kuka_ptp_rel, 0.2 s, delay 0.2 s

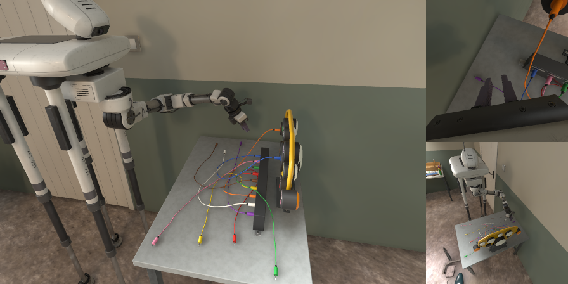R joints -86 77 79 108 -55 -87 -56, 730 331 905, 39 32 -86, 63 -78 0, 22. Torso joints 609. Base. Camera 843 -855 1517, -20 84 -50, 98 22 -3

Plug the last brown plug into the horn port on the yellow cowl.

PTP_REL {A1 -2.85, A2 -1.31, A3 2.02, A4 3.05, A5 2.82, A6 -2.94, A7 -7.60}
SET_torso({t1 -1.9})
